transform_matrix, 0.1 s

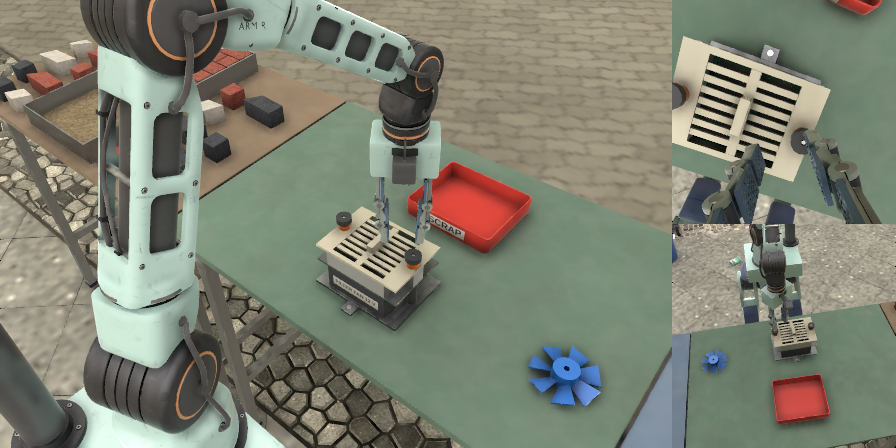R 462 -1 168, -1 0 -100, 58 -82 -1, 42. Base. Camera -88 -404 812, 52 52 -68, 67 -74 -6
matrix: 0.816 0.579 -0.008 0.462 0.579 -0.816 0.003 -0.001 -0.004 -0.007 -1.000 0.168; gripper: 0.042
base: 0.000 0.000 0.000

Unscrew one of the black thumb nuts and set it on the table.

matrix: 0.985 0.172 0.002 0.466 0.172 -0.985 0.001 -0.016 0.002 0.000 -1.000 0.162
